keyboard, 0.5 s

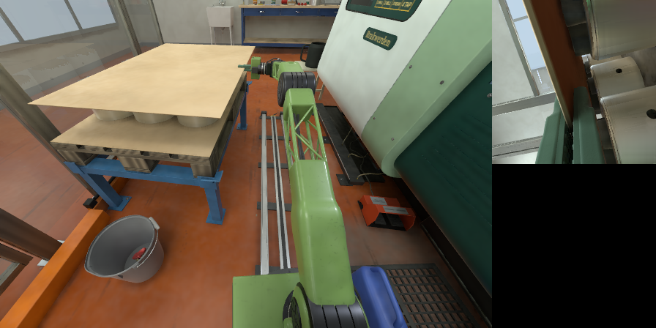R -53 324 1173, -99 0 14, 0 100 0, 3. Base. Head -3 44. Camera 1089, 0 69 72, 100 0 0

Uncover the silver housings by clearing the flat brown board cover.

> d33 r1 s5 x3
